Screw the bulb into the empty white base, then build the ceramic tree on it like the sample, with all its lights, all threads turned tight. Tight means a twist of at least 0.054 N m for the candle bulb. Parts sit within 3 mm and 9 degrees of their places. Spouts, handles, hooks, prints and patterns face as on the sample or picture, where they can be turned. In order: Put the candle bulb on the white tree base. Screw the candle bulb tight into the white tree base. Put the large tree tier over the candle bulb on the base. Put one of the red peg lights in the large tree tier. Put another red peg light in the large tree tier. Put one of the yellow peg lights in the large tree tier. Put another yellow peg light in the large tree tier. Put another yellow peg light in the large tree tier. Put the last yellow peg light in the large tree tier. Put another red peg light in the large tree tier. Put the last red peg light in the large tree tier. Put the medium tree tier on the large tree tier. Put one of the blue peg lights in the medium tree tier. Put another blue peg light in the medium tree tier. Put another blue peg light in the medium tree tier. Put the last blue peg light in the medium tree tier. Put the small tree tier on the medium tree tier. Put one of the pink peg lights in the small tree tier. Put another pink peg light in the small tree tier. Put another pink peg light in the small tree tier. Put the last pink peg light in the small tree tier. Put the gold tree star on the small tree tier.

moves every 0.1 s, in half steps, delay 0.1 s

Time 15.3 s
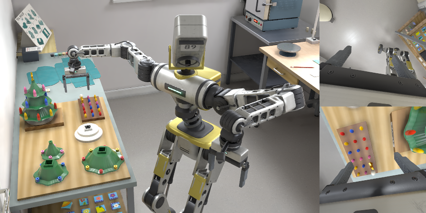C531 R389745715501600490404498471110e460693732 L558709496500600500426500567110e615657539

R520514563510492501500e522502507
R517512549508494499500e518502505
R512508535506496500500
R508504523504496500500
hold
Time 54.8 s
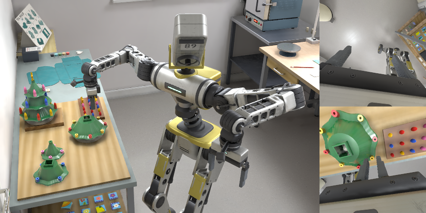C531 R416752679500600500473500596021e462699732 L558709496500600500426500567110e616657539

R520554584e575506515
R515554567e557502510
R509550545e534504504
R505538522e514506501
R501518508
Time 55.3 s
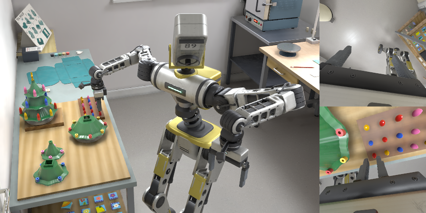C531 R420765697500600500473500596021e479701736 L558709496500600500426500567110e616656539

hold
hold
hold
R502522500
R502542500
R500536500
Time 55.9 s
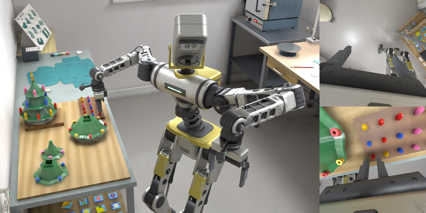C531 R420768697500600500473500596021e480701736 L558709496500600500426500567110e615657539

R498520500
Re494494500
hold
hold
R500500500500500500479
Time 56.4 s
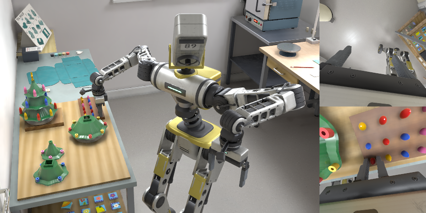C531 R420774698500600500473500596021e478701736 L558708496500600500426500567110e616656539

hold
hold
hold
R500496498
R500476498
R498454496
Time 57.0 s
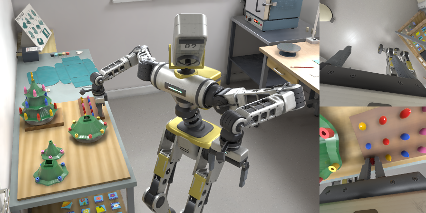C531 R420773697500600500473500596012e478701736 L558709496500600500426500567110e616657539

R486438477
R471434456e452494493
R458442439500500498500e427498485
R453454429e415500478
R449464424e408492470
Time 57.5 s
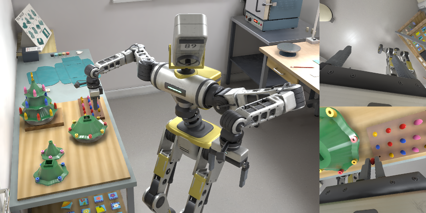C531 R414758689500600500473500596012e470698735 L558709496500600500426500567110e616657539

R447470422e406488462
R447470420e411488456
R449470420
R449474422
R447484422500502502500
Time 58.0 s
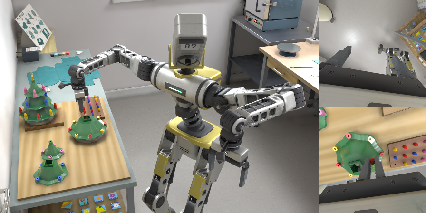C531 R400749667501600500473500596012e445695724 L558708496500600500426500567110e616656539

R451512429
R460540441
R476552464
R491550487
R498530500
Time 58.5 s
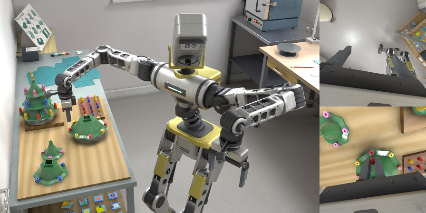C531 R389754650500600501474499597012e429690709 L558709496500600500426500567110e616656539

hold
hold
R500500500
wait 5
R500510500
R502520500
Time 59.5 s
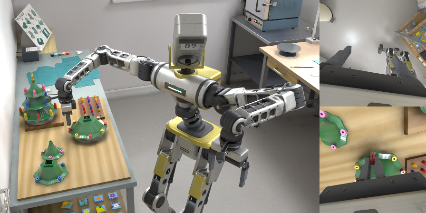C531 R389758650500600500474500597012e429690709 L558709496500600500426500567110e616656539

R502522500
R500518500
R500510502
hold
R500500500
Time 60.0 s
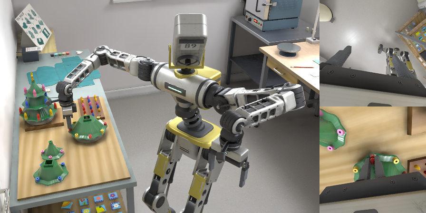C531 R389762650500600500474500597012e428690708 L558709496500600500426500567110e616656539

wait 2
R500506500
R500510500500500500510
R500506500500500500509
hold
R500500500
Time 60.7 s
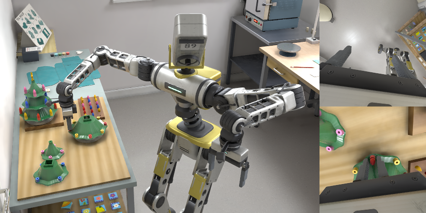C531 R389764650500600500474500597021e428690708 L558709496500600500426500567110e616656539

R500496500
R500472502
R501450510
R509452545
R515470581
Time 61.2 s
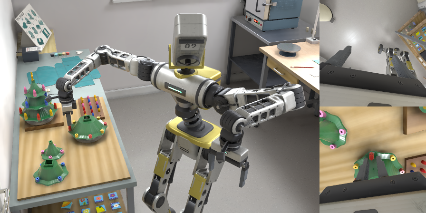C531 R389757652500600500474500597021e429690710 L558709496500600500426500567110e616656539

R517496599e566524561
R519516604500498498500
R519528604
R519530606500498500500
R519530606
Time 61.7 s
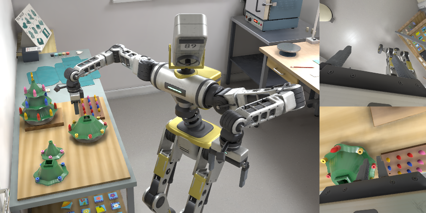C531 R394758680500600500473500596021e446695725 L558709496500600500426500567110e616657539

R517530601e562508530
R513532581e545510519
R510530557e531506512
R506518528e514504505
R501506508
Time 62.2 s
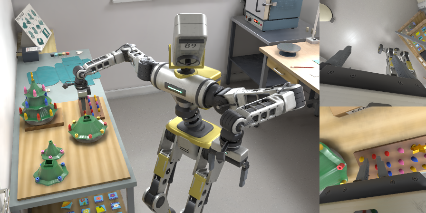C531 R398766701500600500473500596021e461697732 L558708496500600500426500567110e616656539

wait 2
R500500500
R500504500
R500522500
R502538500
R502534500
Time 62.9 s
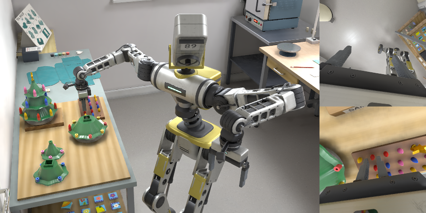C531 R398769701500600500473500596021e461697732 L558709496500600500426500567110e615657539

R500520500
R500508500
R500502500
hold
R500500500500500500479
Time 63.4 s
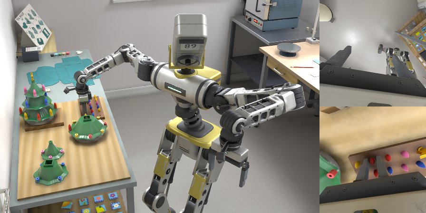C531 R398774701500600500473500596021e460697732 L558709496500600500426500567110e615657539

hold
hold
hold
R500486498
R502460496e514504505
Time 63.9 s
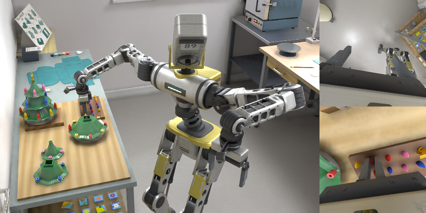C531 R398774701500600500473500596012e460697732 L558709496500600500426500567110e615657539

R517442483
R537438456
R556448436
R567466424e514498505
R570480421e504506500
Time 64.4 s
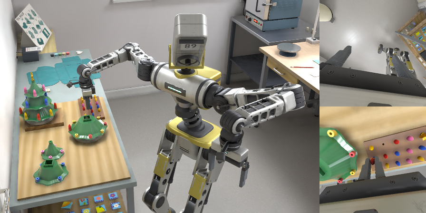C531 R407759691499600500473499596012e464696734 L558709496500600500426500567110e615657539

R570486419e494502498
R572488417e482496495
R574492417e471498490
R563498428e465498488
R546510447e465496486
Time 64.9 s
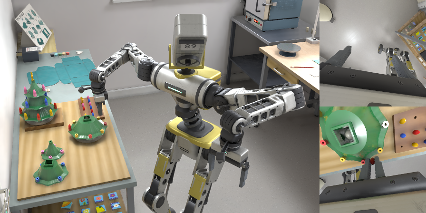C531 R427756669499600501473499596012e462696733 L558709496500600500426500567110e615657539

R526514468e476496492
R511508487e490502495
hold
R500500500500502500500
hold
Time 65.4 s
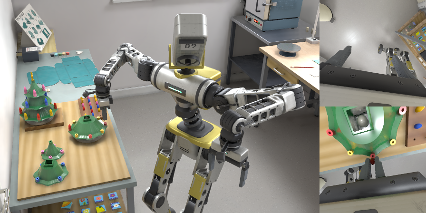C531 R432758663500600500473500596012e456696731 L558708496500600500426500567110e615656539

R500500500500500500500
R500506500
R500516502
R500520502
R500518500
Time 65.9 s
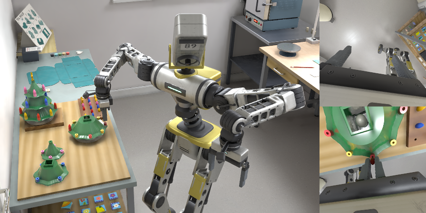C531 R432760663500600500474500596012e456695731 L558709496500600500426500567110e616656539

R500514500
hold
hold
hold
R500504500
R500510500500500500510
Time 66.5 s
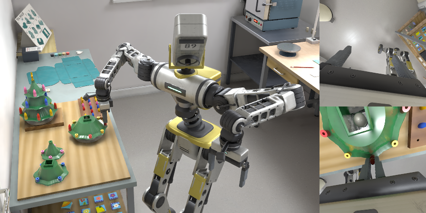C531 R432762663500600500474500596012e456695730 L558709496500600500426500567110e616656539

R500508500500500500509
hold
hold
R498496500
R498476500
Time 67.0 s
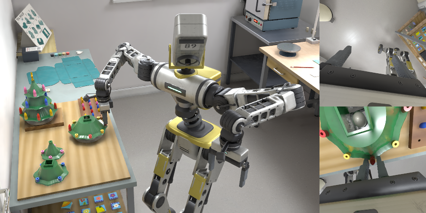C531 R432764663500600500473500596021e455695730 L558709496500600500426500567110e616656539

R496454504
R479444521500504500500e523508510
R455450541500506500500e529510512
R438478556500510500500e527512510
R432508564500510500500
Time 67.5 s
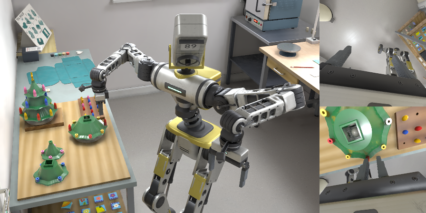C531 R425752669500600500477500597021e460696732 L558709496500600500426500567110e615657539

R427524567500510500500
R429530567502510500500e500502500
R432536564502510500500e492504497
R436542558500510502500e488504495
R455544543500508502500
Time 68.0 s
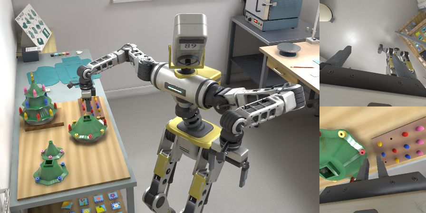C531 R406760687501600500486500599021e462697733 L558709496500600500426500567110e616657539

R474542524
R489526509502502500500
R496508502
hold
hold
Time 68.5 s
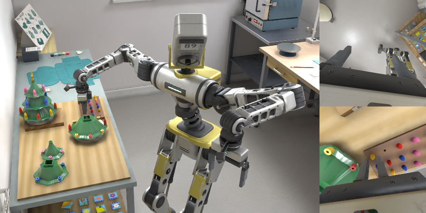C531 R401767692500600500490500599021e459697732 L558709496500600500426500567110e616656539

R502522500
R502542500
R500536500
R500518500
R500508500
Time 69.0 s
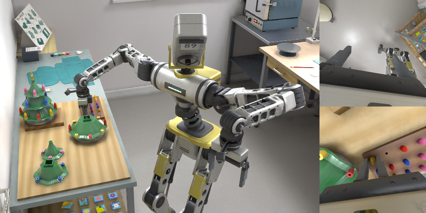C531 R401773692500600500490500599021e457697731 L558708496500600500426500567110e616656539

hold
R500500500
R500500500500500500479
hold
hold
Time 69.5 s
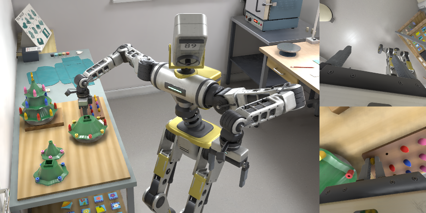C531 R401774692500600500490500599012e457696731 L558709496500600500426500567110e616656539

hold
R500496500
R500476500e512506505
R502452498
R509430487
R516416475500502500500
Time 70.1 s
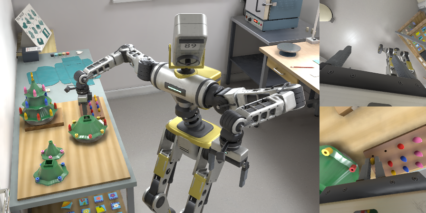C531 R401767691500600500490500599012e459697731 L558708496500600500426500567110e616656539

R527424456500504500500e504500502
R538440438500506498500e492502497
R547460425500508498500e484502495
R552476419500508500500e473496488
R552484417500508500500e465494486
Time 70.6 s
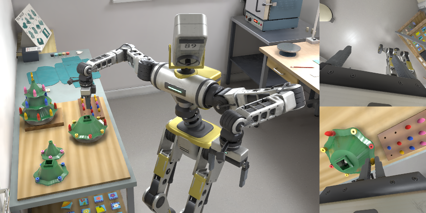C531 R411750676500600500495500600012e458696731 L558708496500600500426500567110e615656539

R554484417498510498500e456498475
R554488415498510498500
R552496417500508500500
R549518423500508500500
R543540435498508500500
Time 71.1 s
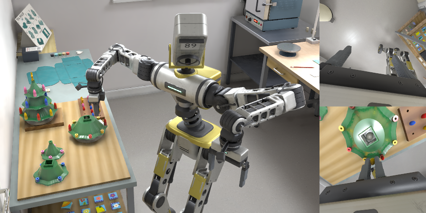C531 R425748654499600501503499600012e445694724 L558709496500600500426500567110e616656539

R527550460
R509548483
R502530496
hold
hold
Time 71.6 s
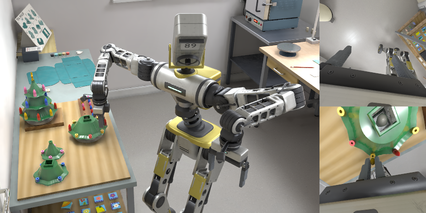C531 R430758646500600500505500600012e436691717 L558709496500600500426500567110e616656539

hold
hold
R498510500
R498518500
R498520500
R500518500
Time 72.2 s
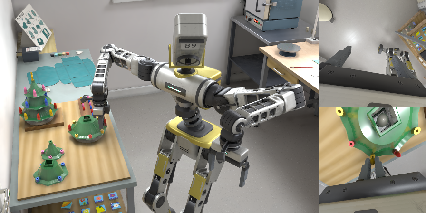C531 R430760646500600500505500600012e436691717 L558709496500600500426500567110e616656539

hold
hold
R500500500
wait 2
R500506500
R500510500500500498510
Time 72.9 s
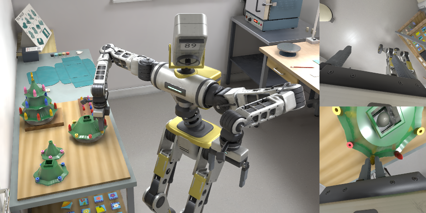C531 R430763646500600500506500600012e435691716 L558709496500600500426500567110e616656539

R500506500500500500509
hold
R500500500500500500500
R500496500
R500478500
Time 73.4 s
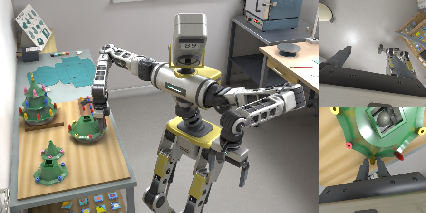C531 R430764646500600500506500600021e435691716 L558709496500600500426500567110e616656539

R498454504
R494440524e534512528
R491438547e555520544
R485464571
R482496587
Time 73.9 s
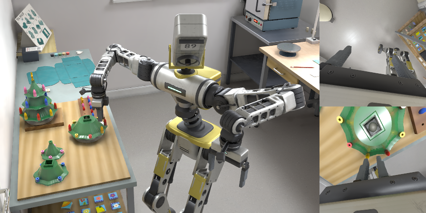C531 R428751653500600499505501600021e442693722 L558709496500600500426500567110e615657539

R482518595502498500500
R480526595e588510538
R480526593e580512527
R480528591
R482528593500498500500
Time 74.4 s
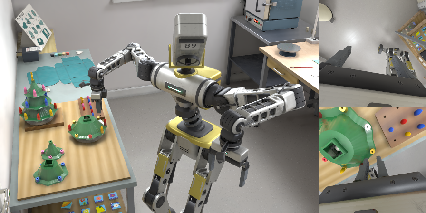C531 R423756679500600500505500600021e466696734 L558708496500600500426500567110e616656539

R482528593
R482528591e546504507
R480530587e534506504
R485530567502498500500e518506501
R491528545
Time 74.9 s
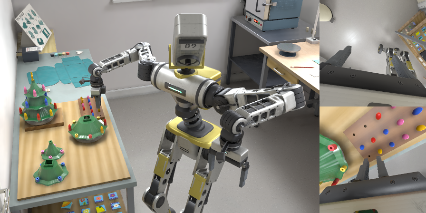C531 R418764703500600500504500600021e480697737 L558708496500600500426500567110e616657539

R495516522
R498504506
hold
hold
hold
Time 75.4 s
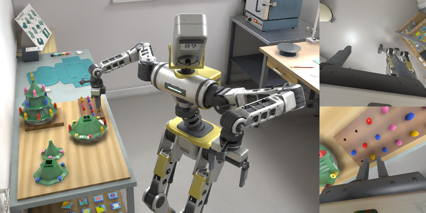C531 R417767707500600500503500600021e481697737 L558709496500600500426500567110e616656539

R500522500
R500540500
R500536500
R500520500
R500508500
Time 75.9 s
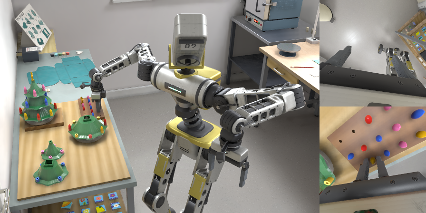C531 R417773707500600500503500600021e480698737 L558708496500600500426500567110e616656539

hold
hold
R500500500500500500479
hold
hold
hold
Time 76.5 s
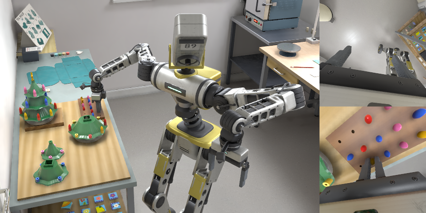C531 R417774707500600500503500600012e479698737 L558709496500600500426500567110e616656539

R500496500
R500474498e506500500
R495452492e502498500
R478444468
R462448441
R449462424
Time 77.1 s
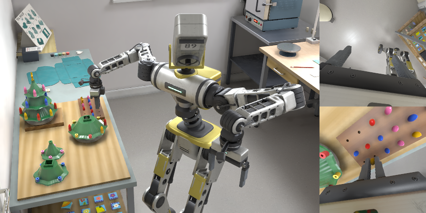C531 R415765704500600500503500600012e478697737 L558708496500600500426500567110e616656539

R443474418500502500500e413500478
R444480416e408502468
R444482414e412496464
R444484414e409490454
R445488418
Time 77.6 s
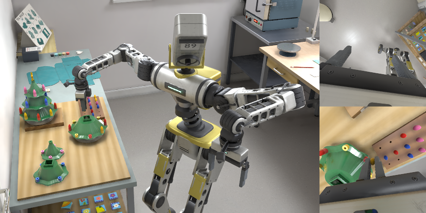C531 R400758682500600501504499600012e454696729 L558708496500600500426500567110e616656539

R458502437
R473512458
R485510481
hold
hold
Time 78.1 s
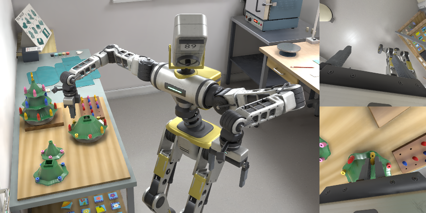C531 R391758667500600501504499600012e439693719 L558709496500600500426500567110e615657539

hold
hold
R500510500
R500520500
R500522500
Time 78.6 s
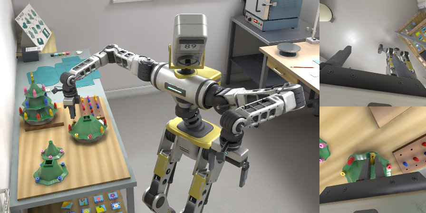C531 R391759667500600500504500600012e439693719 L558709496500600500426500567110e615657539

R500518502
hold
R500502500
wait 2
R500506500
R500510500500500500510
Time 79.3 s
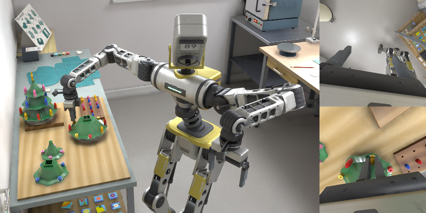C531 R390762667500600500504500600012e438692719 L558709496500600500426500567110e615657539

R500506500500500500509
hold
hold
R502496500
R502474500
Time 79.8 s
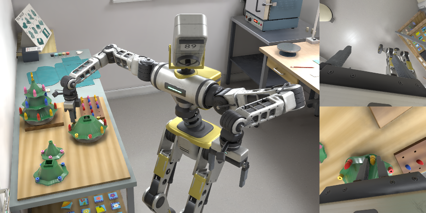C531 R391764667500600500504500600021e438692719 L558709496500600500426500567110e615657539

R502452506
R508444535500496500500
R516450565500492500500e552516538
R524476586498488500500e565520543
R526504596500486500500e571518541
